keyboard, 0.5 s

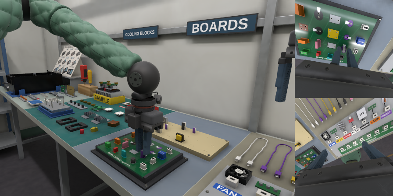R 296 77 307, 0 100 0, 49 0 -87, 110. L -9 271 496, 0 100 0, 72 0 -70, 20. Camera 308, 0 23 97, 100 -1 0

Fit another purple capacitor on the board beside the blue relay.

L> d22 r15 w53 z3
